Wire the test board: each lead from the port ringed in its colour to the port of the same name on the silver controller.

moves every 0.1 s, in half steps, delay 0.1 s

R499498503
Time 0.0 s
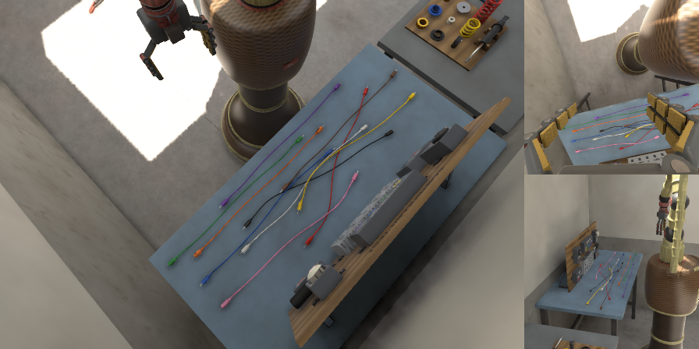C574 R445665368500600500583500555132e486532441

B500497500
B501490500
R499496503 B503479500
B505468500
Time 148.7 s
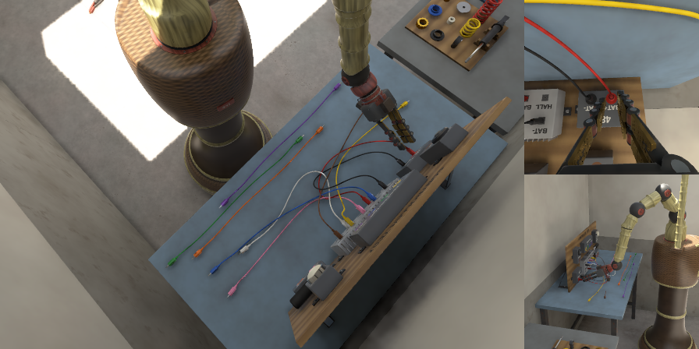C574 R603736348565548441568499574024e520603393

R439462535505470497500
R442464521507464496500
R443466514510460497500
R439472511511458498500e434470442
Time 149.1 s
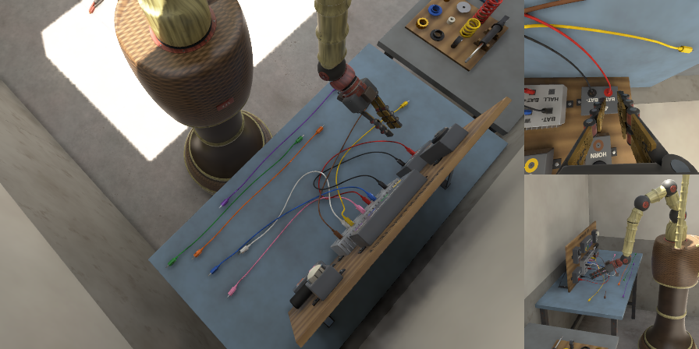C574 R591729354576549457551495586024e509593387

R435480509511458498500
R430490508510460501500
R430494505510460501500
R434500503509458504500
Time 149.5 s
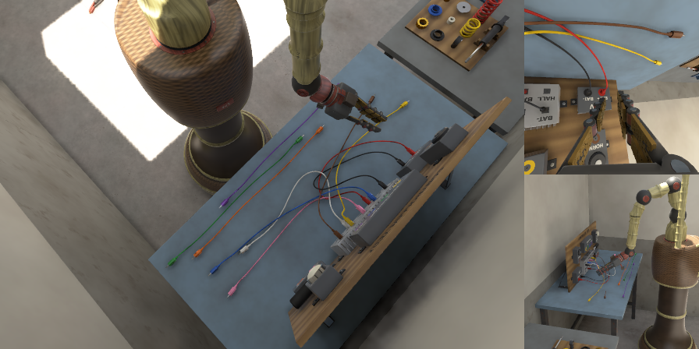C574 R578726356584551483526489596024e498588374

R436502502509458504500
R434504500510460505500
R434506500510460505500
R437506501509460506500
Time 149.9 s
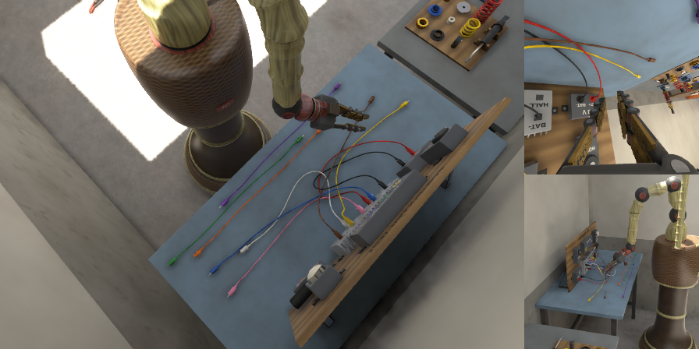C574 R565727356584554510499483598024e491587359

R437506501507460508500
R437506501506460510500
R437508501506458510500
R441510503505458511500
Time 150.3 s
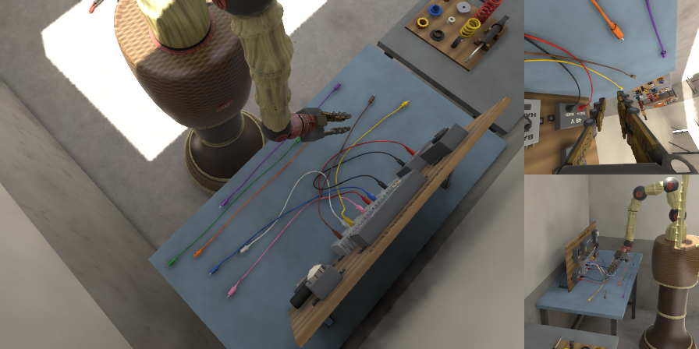C574 R553729356574557534474477594024e486586346

R444514504505460511500
R447520504504460514500
R450526507504460514500
R463536508501460513500
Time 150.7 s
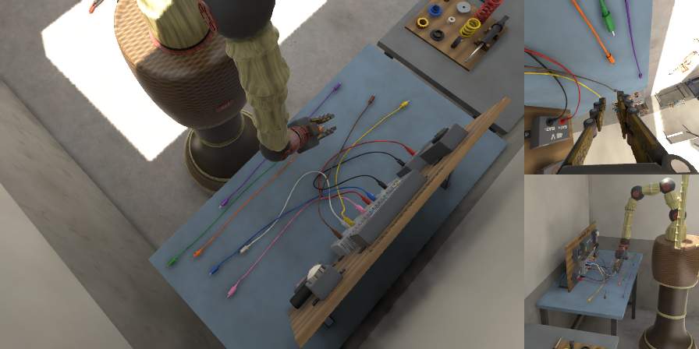C574 R542733356557562554452472583024e487589338

R479546512500460512500
R497552514498464513500
R507552515499472510500
R509540511497482507500
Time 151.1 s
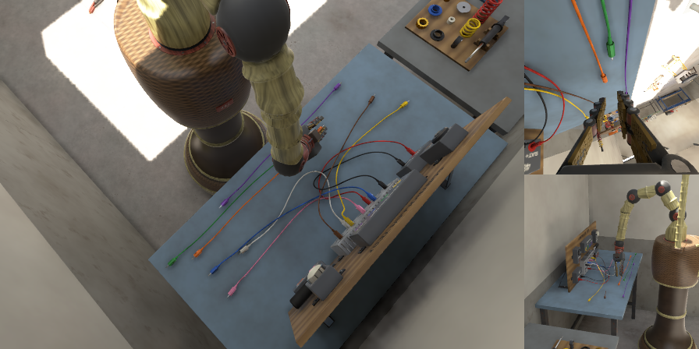C574 R539743359536565567435466568024e495598336

R502520508
hold
hold
R497496499500500500500
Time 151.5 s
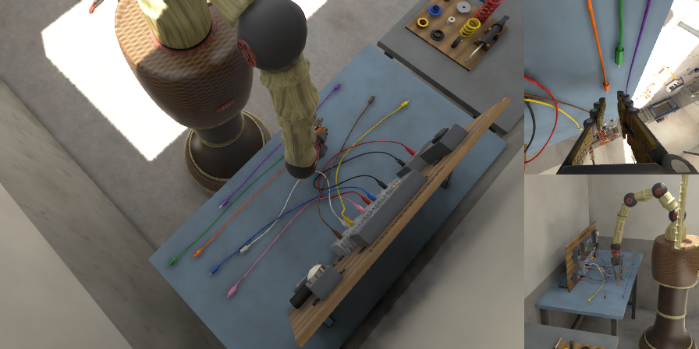C574 R540747360531567568432466565024e497600336

hold
hold
hold
hold
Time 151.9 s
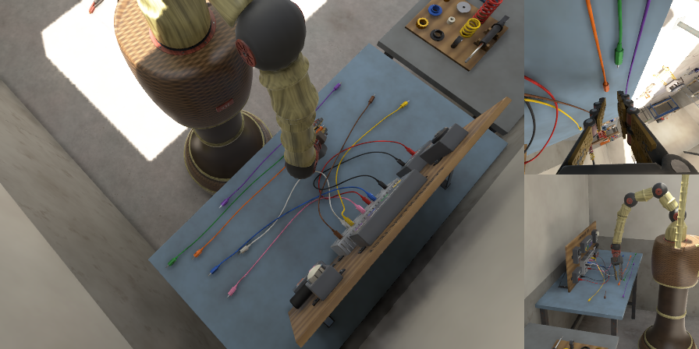C574 R541747360531567568432466565024e497600336

R497510499
R497526499
R498532501
R498526501
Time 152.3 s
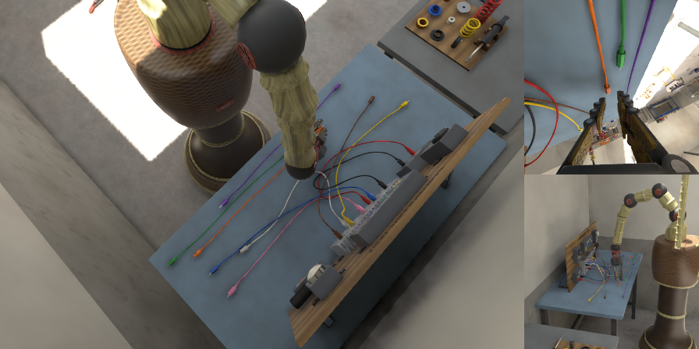C574 R540751360531566568432465564024e498604335

R498518501
R497514502500500500476
R497508499
R497504499
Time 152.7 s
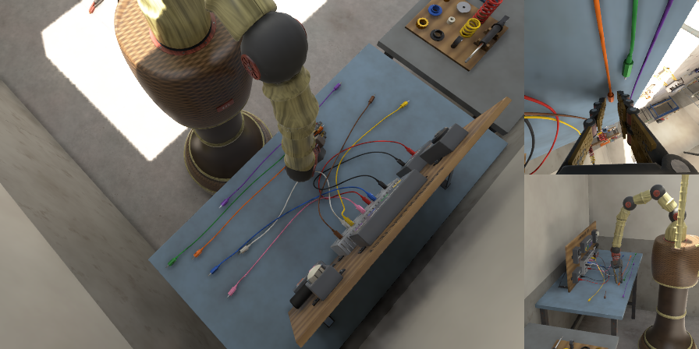C574 R541755360531566568432465564024e499608334

hold
R497502502
R498500501
hold
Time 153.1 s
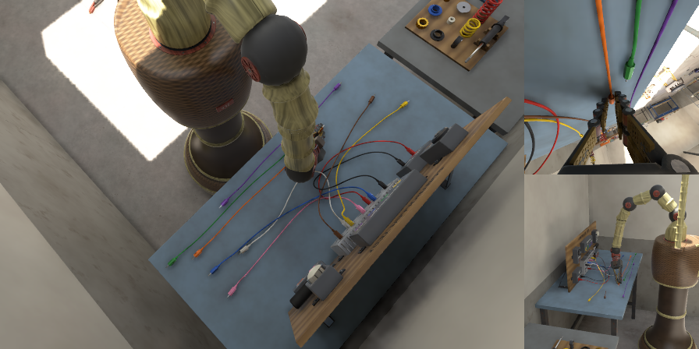C574 R540755360531566568432465564013e499608334

hold
R497494499
R493474497498504497500
R489450490498512497500
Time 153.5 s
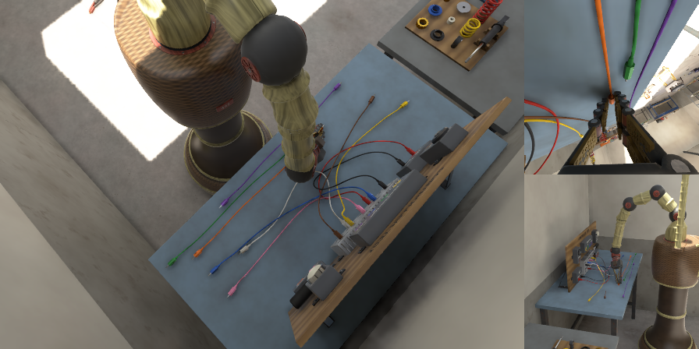C574 R540755360531566568432465564012e498607334

R481426476495524496500
R475418459495534496500
R473422439494538494500e430430500
R474436427494540494500
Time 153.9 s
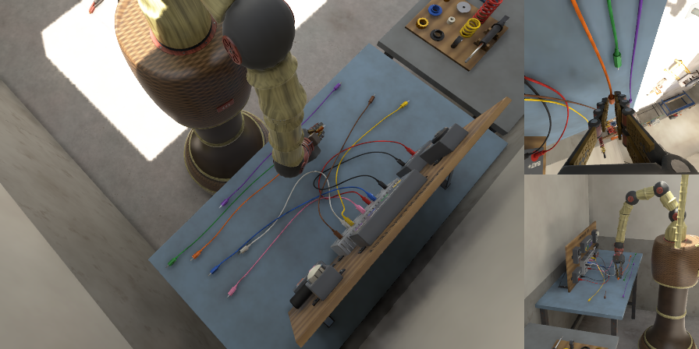C574 R537741354545567559444470577012e487591335

R478448417492540495500
R479454415493540497500
R479456412492540498500
R478458410492540498500
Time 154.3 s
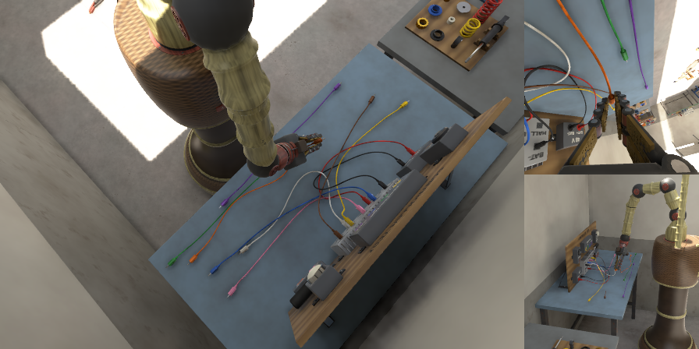C574 R533731337561568541467475591012e474582334

R478458413492540498500
R478458413492540498500
R478458413490542499500
R479460412491542501500
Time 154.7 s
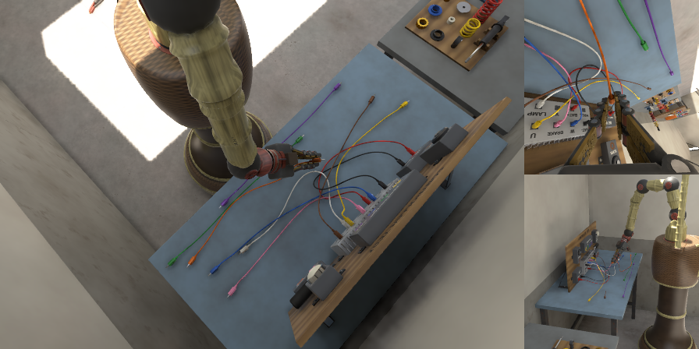C574 R529723319570569518493481598012e466574337

R479464412491540501500
R481470411491540501500
R480478409490542503500
R483486407490542503500
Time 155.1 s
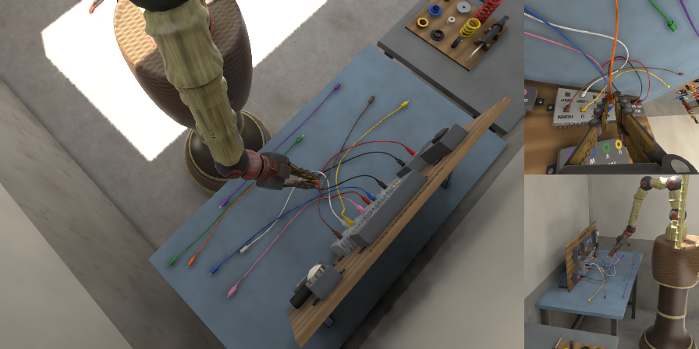C574 R525717301572569494521486597012e461570340

R487508410490542503500
R492532418490542503500
R504560441491542505500
R519578463491542505500
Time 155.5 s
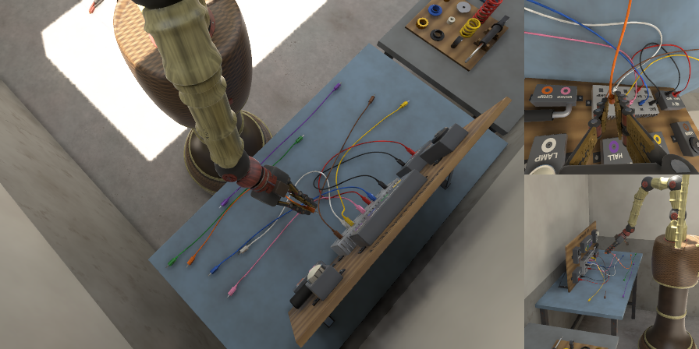C574 R523720283565570470548492587012e463576341

R540584481491538505500
R556578487492534507500
R564556487494522506500
R563536488
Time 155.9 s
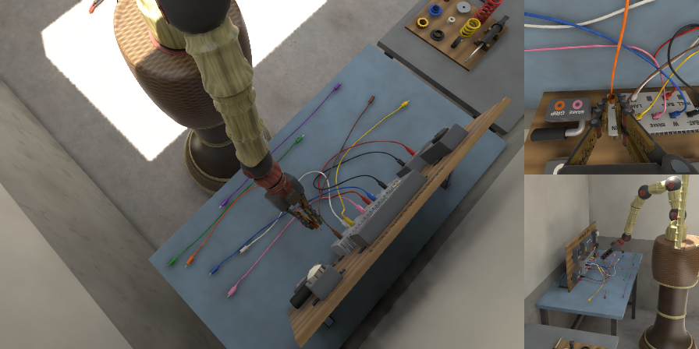C574 R532736278553570452568498573012e475592345

R541514491
R517504497
hold
hold
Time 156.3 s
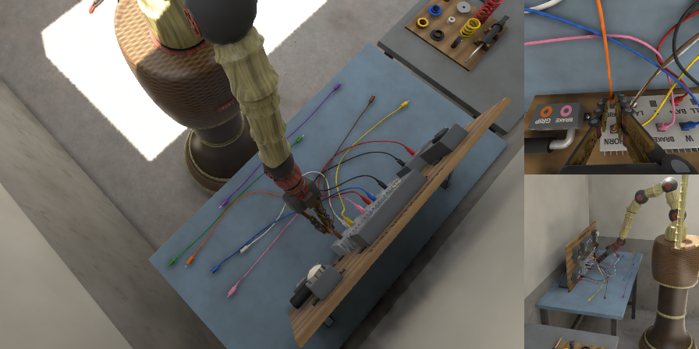C574 R539740276551570451570499572012e478595345

hold
hold
hold
R500498500
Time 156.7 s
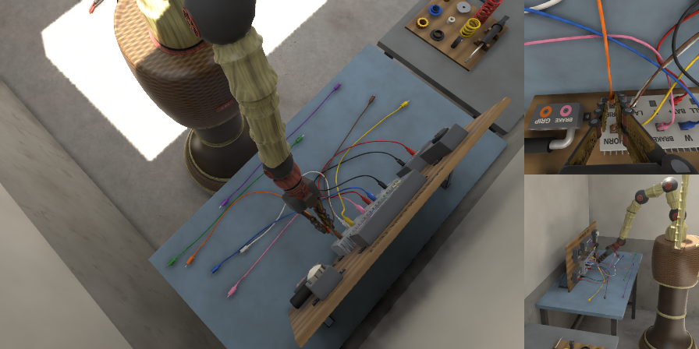C574 R539740276551570451570499572012e478595345

R500498500
R500498500
hold
hold
R506496494502500499500
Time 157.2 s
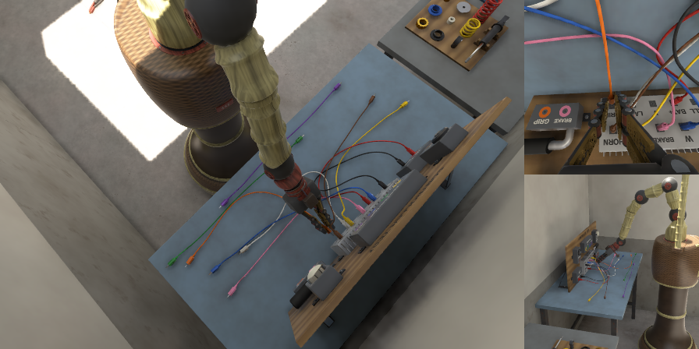C574 R539740276551570451570499572012e479595345

R513498487
R517498482
R514496485
R512494486
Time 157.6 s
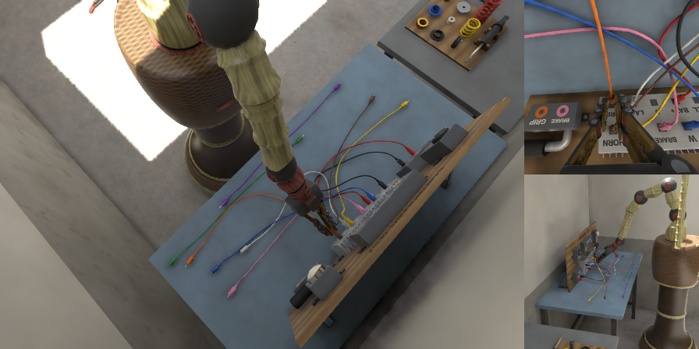C574 R542741274552570451570499572012e480596343

R511492487
R510492489
hold
hold
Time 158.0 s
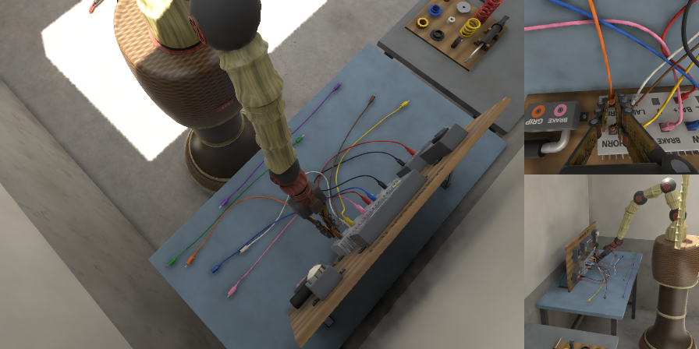C574 R543741273551571451570499572012e481597343

R506492491489500486500
R506490491477500474500
R505490492471502468500e499556491
R505488490472502470500e507550481
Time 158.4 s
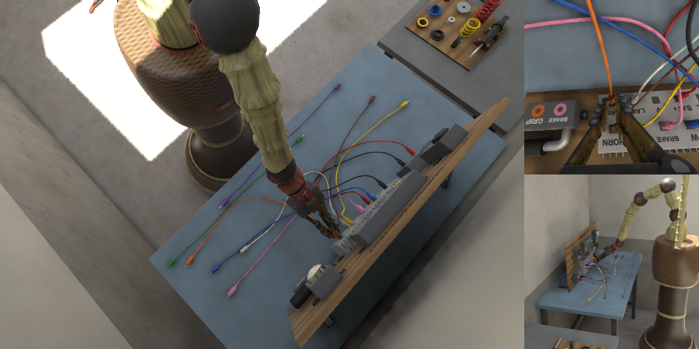C574 R543741272558561446570498572012e480603343

R511486487480500479500
R516482481489500490500
R519482477
R519486477
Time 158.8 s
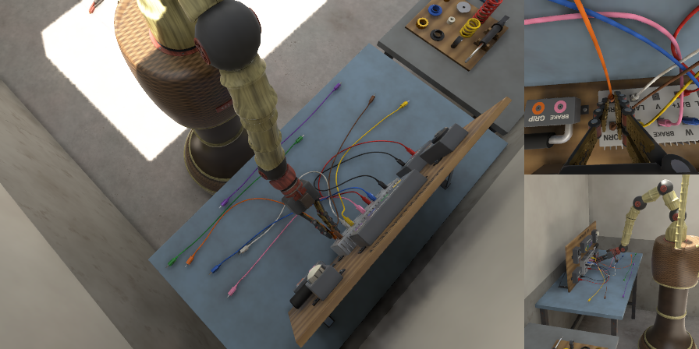C574 R544741272563550440570497571012e481607341

R516492481
R513494483
R509494488
R505496492
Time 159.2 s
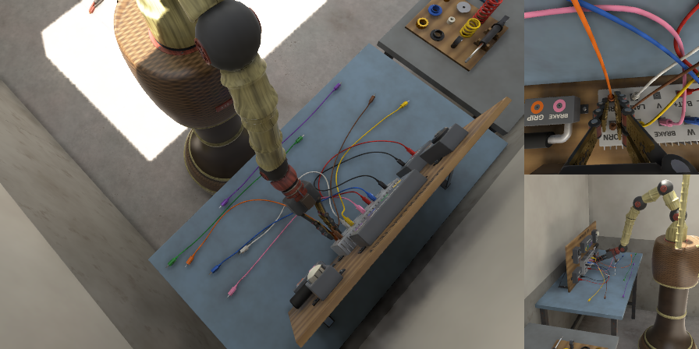C574 R544741272564549440570497572011e481608340

R501496497
R496498500
hold
hold
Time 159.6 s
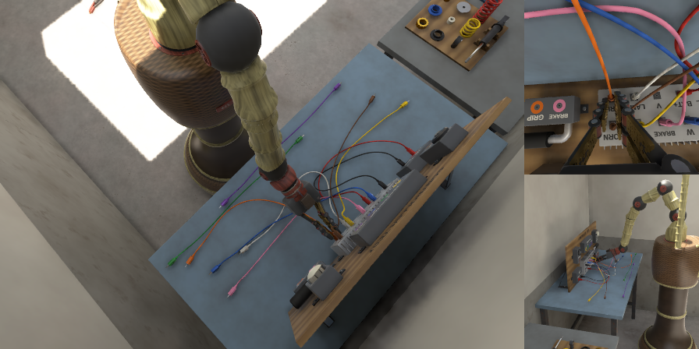C574 R544741272564548440570497572011e480608341

hold
R497498502500500500512
hold
hold
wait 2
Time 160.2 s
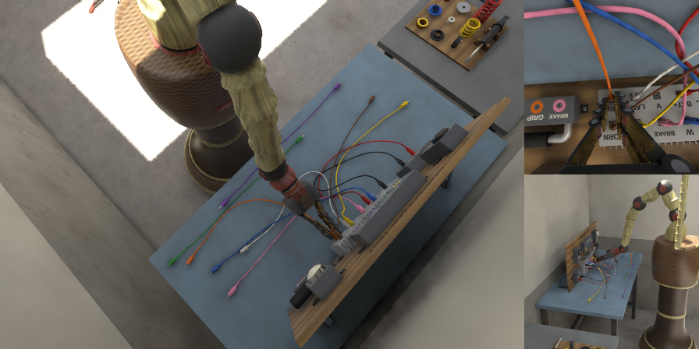C574 R544741272564547440569497572013e480608341

R497496499
hold
hold
R493496504
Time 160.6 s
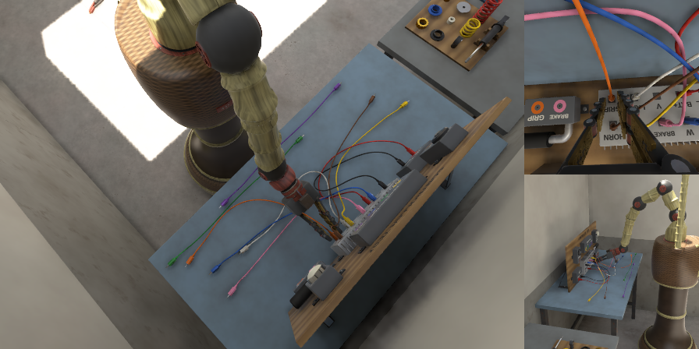C574 R544741272564548440569497572024e480608341

R479492520
R460486538
R444474555
R437460562
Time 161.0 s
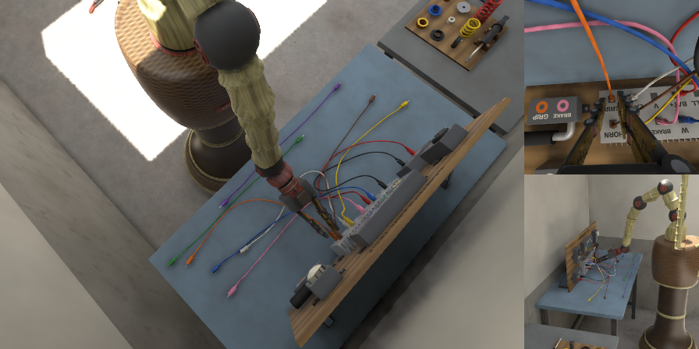C574 R539740277564548440570497572024e477604343

R443440560498500501500
R453424554
R471410545
R492412540
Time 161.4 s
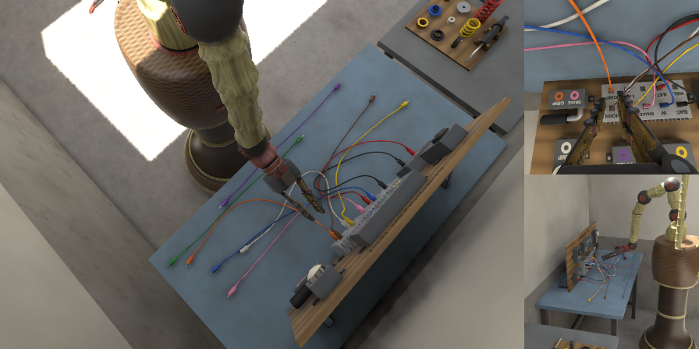C574 R528728288564548440570498572024e471589350

R535432528498498501500
R571462513
R589496486498498501500
R580524466
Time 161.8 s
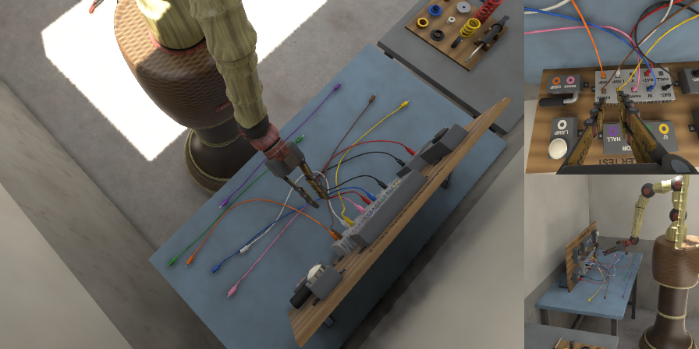C574 R534716293564548440569499572024e474582355

R561534458
R539528464
R516512481
R501500495
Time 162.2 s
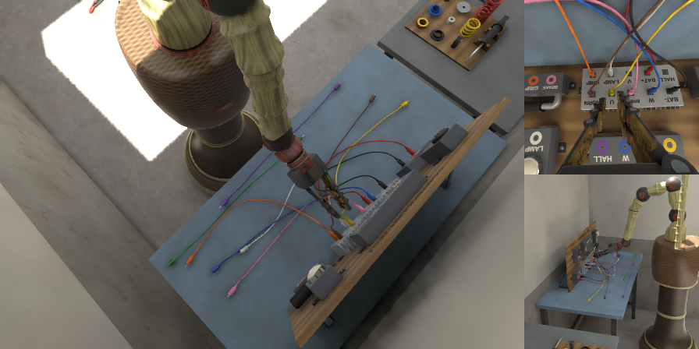C574 R549723285564548440569499572024e482590352

hold
hold
R502498499
R509506492
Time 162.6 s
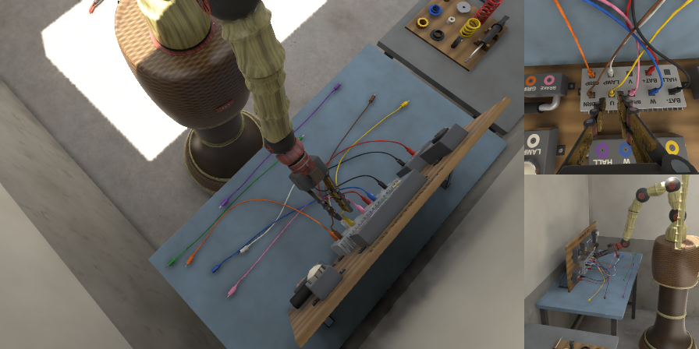C574 R549723285564548440569499573024e482590352

R517516485498500501500
R516518483
R512512486
R506504491
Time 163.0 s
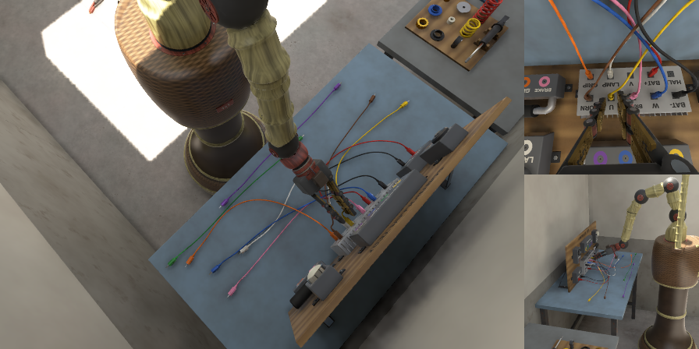C574 R552727283564548439569500573024e485594350

R501500497
hold
R497498499
R497498499500500500476
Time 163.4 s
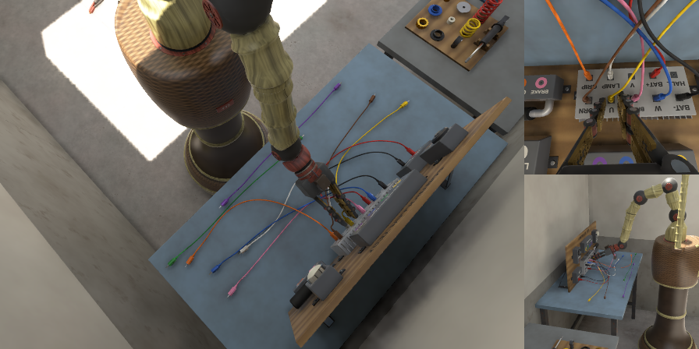C574 R553727282564548439569500573024e485595350

hold
hold
hold
hold
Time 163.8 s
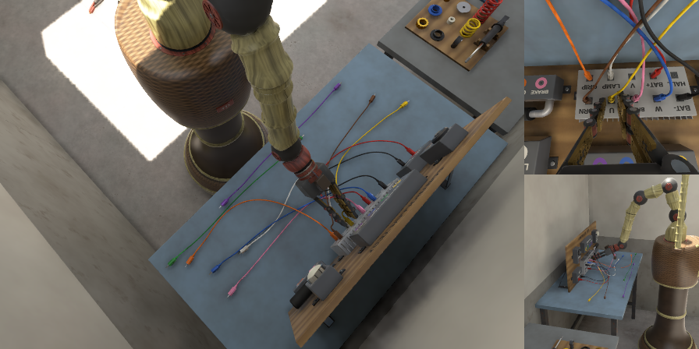C574 R553728281564548439569500573023e485595350

hold
R498496501
hold
hold
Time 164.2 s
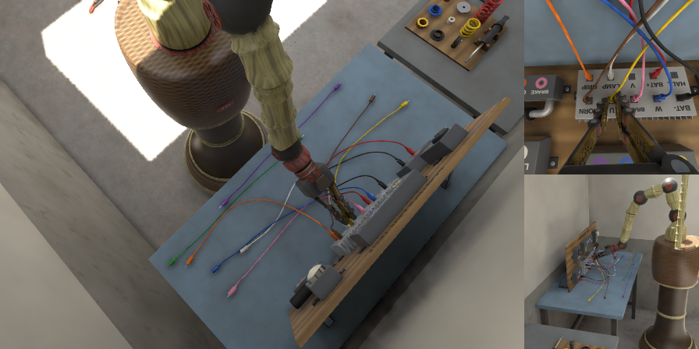C574 R553728282563548439569500572013e485595350

hold
hold
hold
hold
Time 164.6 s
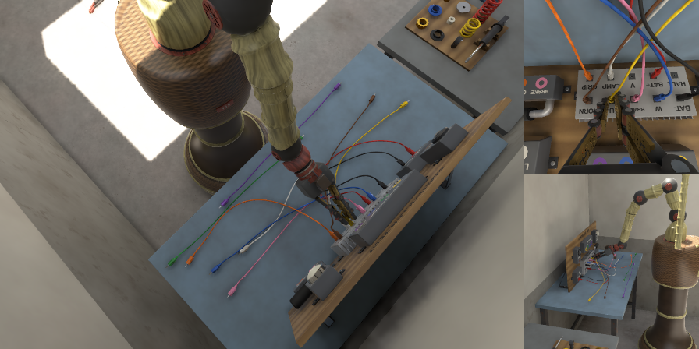C574 R553728282563548439569501572012e485595350

R502492496
R506486491
R513482487
R519478481
R520480479
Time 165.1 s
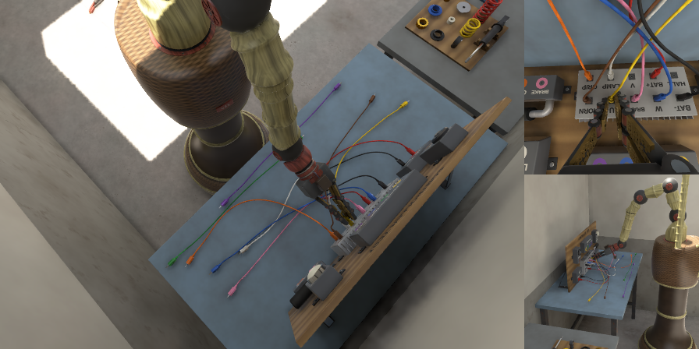C574 R553727281562550440569501572012e485594350

R522484478
R522486478
R521488480
R515490486
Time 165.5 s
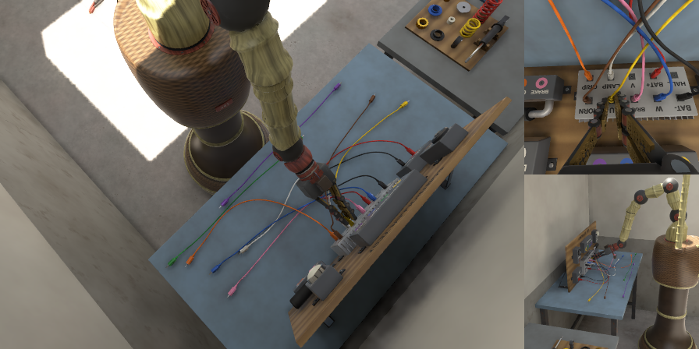C574 R553727281562550440569500572012e485594349

R508492490
R502494496
R498496501
R498496504
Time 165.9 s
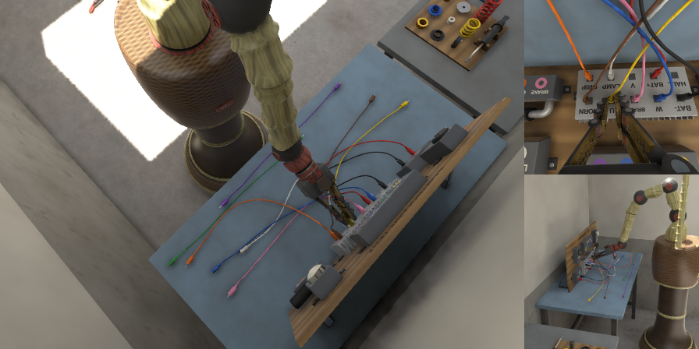C574 R553728281563549440569500573012e485595349

Re525496468
hold
hold
hold
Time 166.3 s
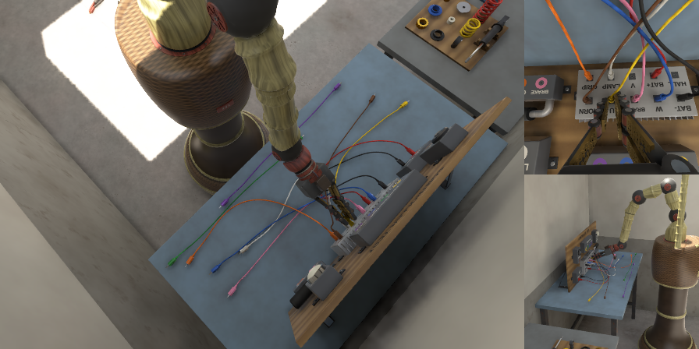C574 R553728281563548439569501572012e487594348

R497496502502498499512
hold
Re514500485
R497496502499500498500e512502486
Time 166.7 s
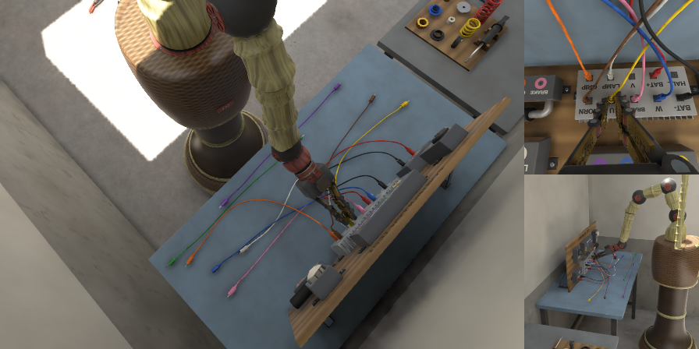C574 R553728281564548440569500573018e487594347

Re510504489
hold
R486492511
R467482530
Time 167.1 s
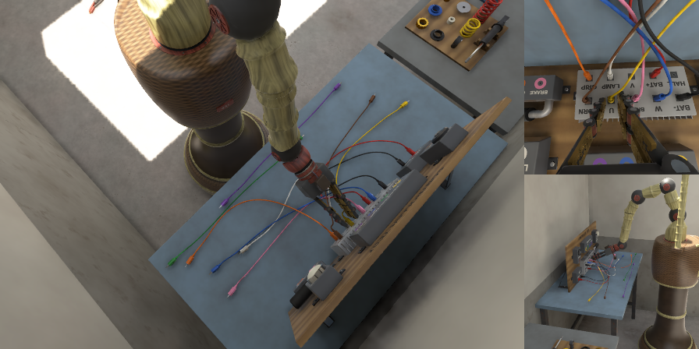C574 R553727282564548440569500573024e487593346

R443470549500504500500
R425460557502512499500
R413450550504522495500
R408448533506532494500
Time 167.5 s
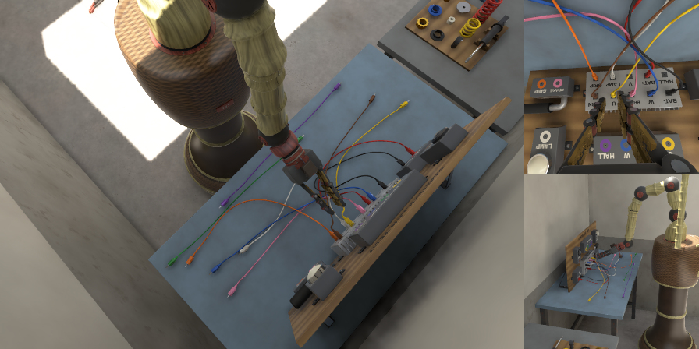C574 R539720292560548436574498567024e483584352

R405458501508540493500
R408476467508542493500
R411496442508542493500
R416510427508542493500
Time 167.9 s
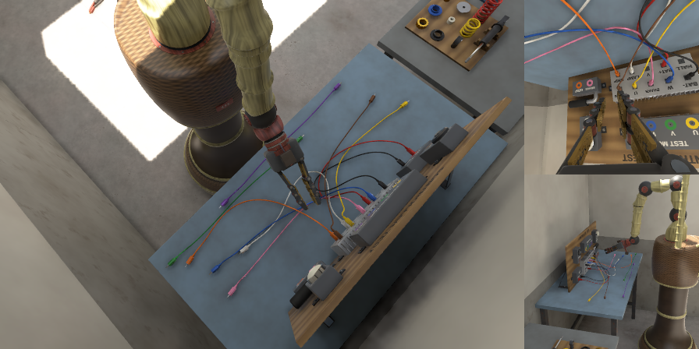C574 R521715288543550425589491545024e478578354

R420518422508542493500
R422520421509542492500
R424520420509542492500
R424522420509542492500
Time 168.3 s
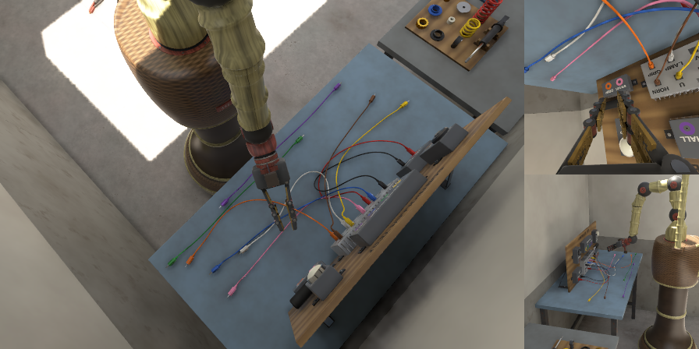C574 R506720272524553419597484518024e475581348

R425522419509542492500
R425522419510542489500
R424522417509542488500
R422524418509542488500
